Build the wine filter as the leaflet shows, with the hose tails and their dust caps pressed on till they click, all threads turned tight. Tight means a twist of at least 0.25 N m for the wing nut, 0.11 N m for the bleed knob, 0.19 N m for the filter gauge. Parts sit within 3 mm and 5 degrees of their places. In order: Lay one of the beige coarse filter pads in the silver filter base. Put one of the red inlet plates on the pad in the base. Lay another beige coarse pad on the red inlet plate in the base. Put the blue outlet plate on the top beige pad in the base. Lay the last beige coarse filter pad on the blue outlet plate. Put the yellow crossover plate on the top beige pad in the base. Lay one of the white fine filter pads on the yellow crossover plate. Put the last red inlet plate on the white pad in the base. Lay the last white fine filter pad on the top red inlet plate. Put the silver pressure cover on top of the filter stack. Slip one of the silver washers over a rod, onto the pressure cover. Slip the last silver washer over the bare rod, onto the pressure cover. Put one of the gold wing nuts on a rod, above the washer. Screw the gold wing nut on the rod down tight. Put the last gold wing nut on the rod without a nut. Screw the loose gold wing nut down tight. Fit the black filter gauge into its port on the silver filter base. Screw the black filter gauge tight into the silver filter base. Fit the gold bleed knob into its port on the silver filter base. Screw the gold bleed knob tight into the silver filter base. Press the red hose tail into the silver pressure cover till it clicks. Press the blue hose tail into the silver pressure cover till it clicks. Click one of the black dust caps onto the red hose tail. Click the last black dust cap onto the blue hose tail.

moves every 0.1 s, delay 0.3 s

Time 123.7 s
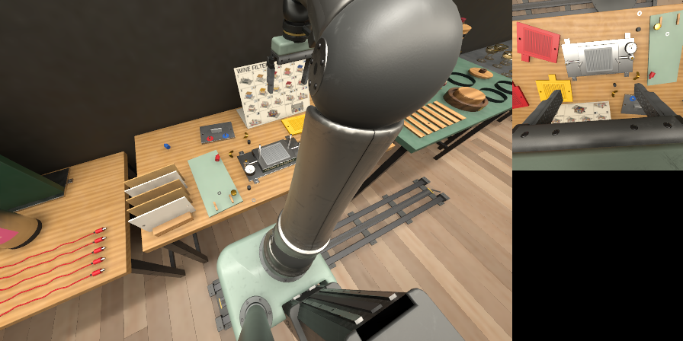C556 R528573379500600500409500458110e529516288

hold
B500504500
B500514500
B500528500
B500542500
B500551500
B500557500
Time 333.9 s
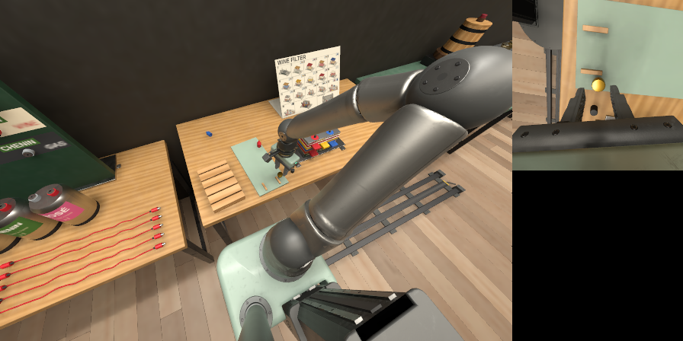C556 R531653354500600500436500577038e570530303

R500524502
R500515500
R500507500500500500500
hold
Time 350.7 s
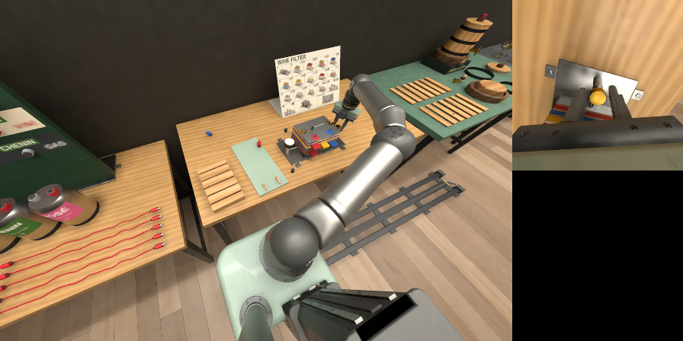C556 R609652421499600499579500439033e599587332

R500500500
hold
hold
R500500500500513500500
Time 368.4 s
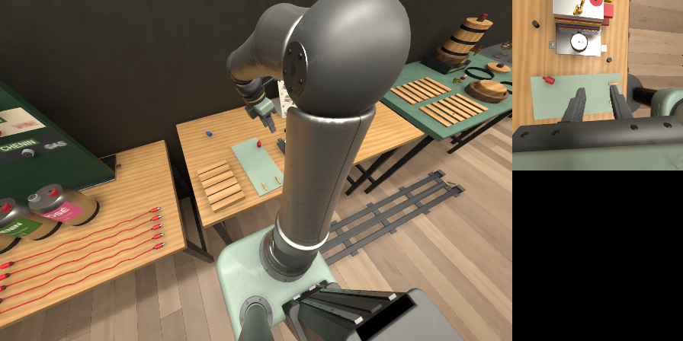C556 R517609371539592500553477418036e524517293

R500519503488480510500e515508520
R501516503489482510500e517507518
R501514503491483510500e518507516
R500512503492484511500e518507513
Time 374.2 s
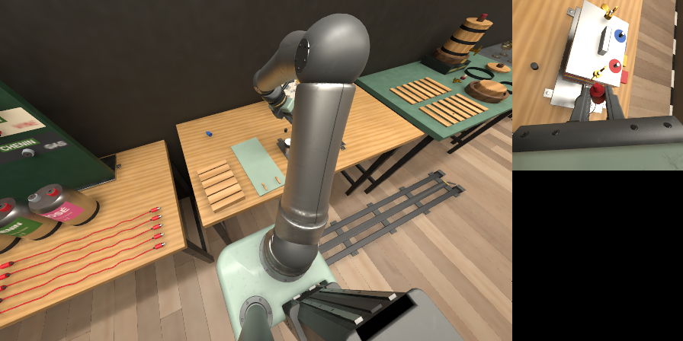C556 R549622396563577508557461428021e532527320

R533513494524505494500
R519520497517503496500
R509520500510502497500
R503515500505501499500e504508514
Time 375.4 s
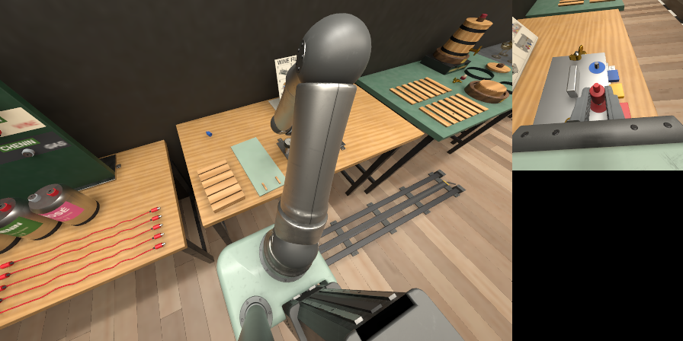C556 R572632392578551536542500409021e532527320

hold
hold
R500506500
R500511500
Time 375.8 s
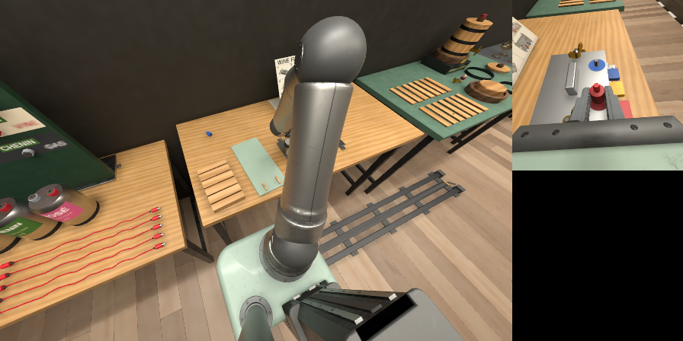C556 R572634392578550536542500409021e532528322

R500512500
R499514500
R499514500
R499514500
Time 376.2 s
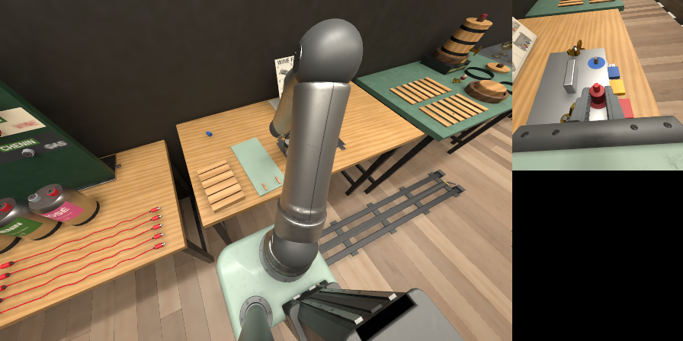C556 R572636392579550536542500409021e532529324

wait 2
R499510500
R499506500
R499502500
R499499500
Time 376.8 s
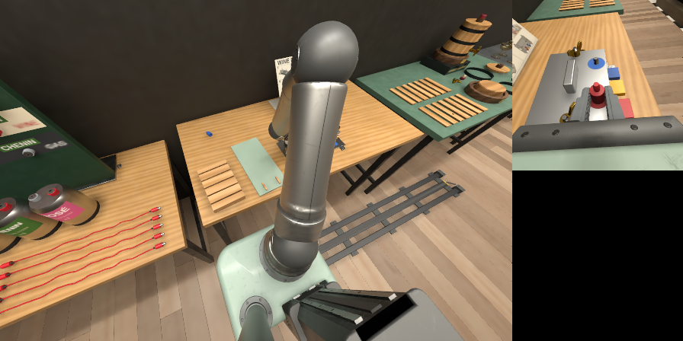C556 R572636393580547537541501409021e531530326

R499498500
hold
hold
R499498500499500500510
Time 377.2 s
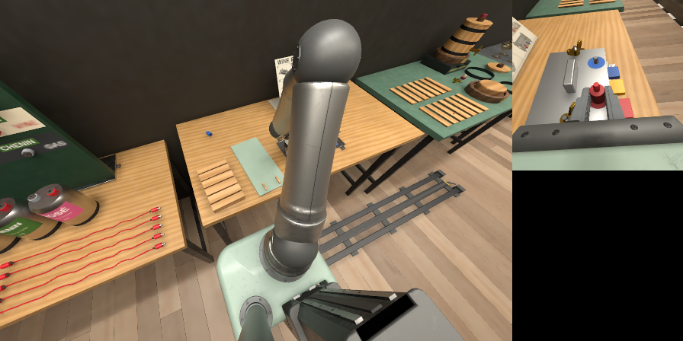C556 R572636392579550536542500409021e531530324

R499498500499500500508
hold
hold
R493492497501501501500
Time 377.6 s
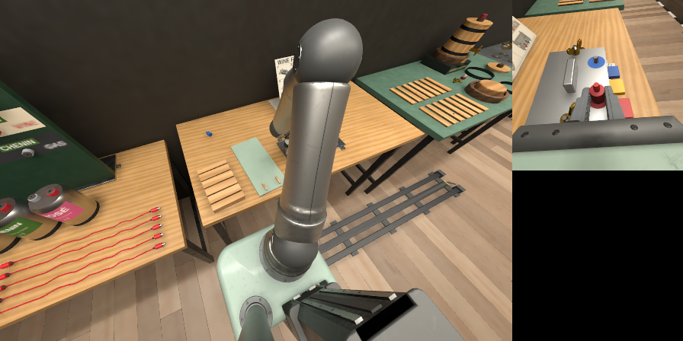C556 R572636392579550536542500409023e531529324

R481475493503502502500
R468469496507506506500
R460476504514512512500
R457487511519517515500
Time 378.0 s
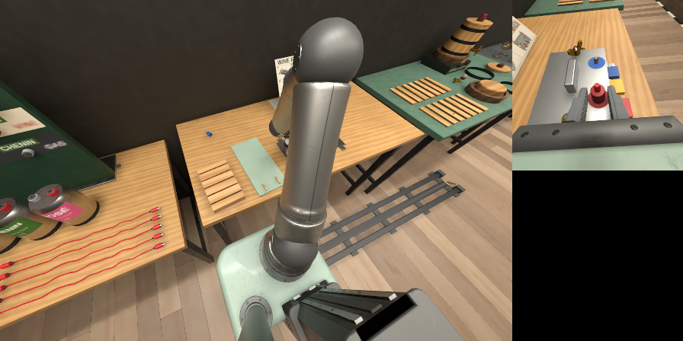C556 R570634391579551536541500409029e531528322

R457495512520519516500
R459500512520519516500
R462502511519519516500
R463502510518521516506
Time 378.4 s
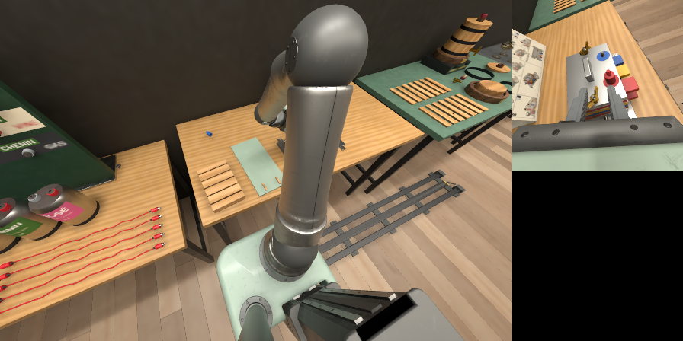C556 R556624392576555534528520406029e526524314

R464502510518521515500
R466502510518522514500e495506511
R466502509518523514500
R468502509517523514500
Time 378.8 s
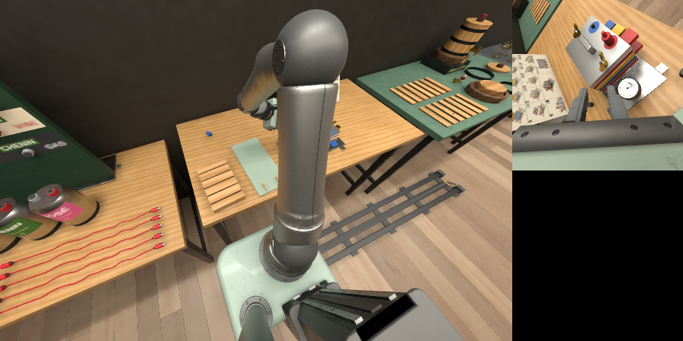C556 R536624397570565529485552416034e522526318

R467501509516523514500
R469501509516524513500
R469502509515525513500
R469502508515525513500
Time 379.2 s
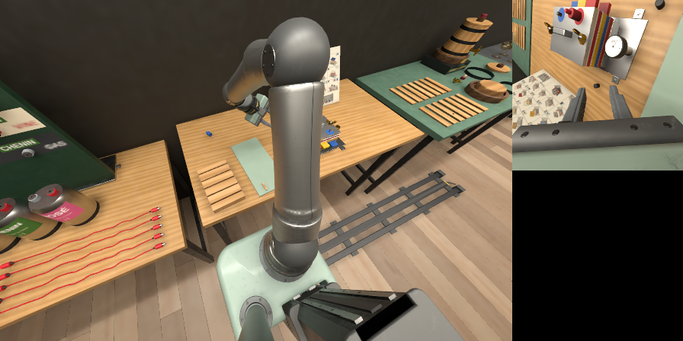C556 R521624401564573524447564444035e519529322

R469501508514526512500
R469501508513526512500
R469502508513527511500
R469501508513527510500
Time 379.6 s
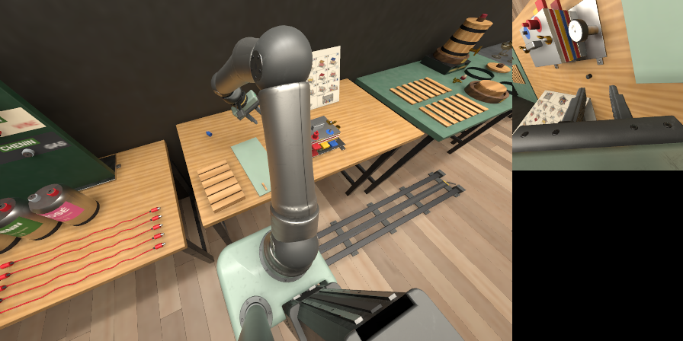C556 R507625405556580519421559485035e514532326

R469501508512527510500
R470501508511528510500e490513511
R469501509510529510500e490514512
R468502509510529510500
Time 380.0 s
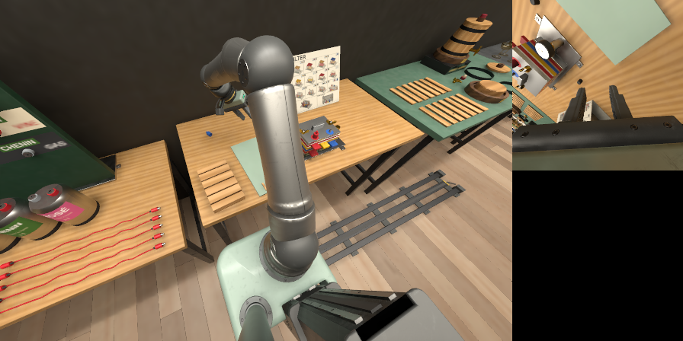C556 R492626408549586514415543531035e508537331

R468501508509529509500
R467501508508529508500
R467502509508530508500
R467503509507530507500
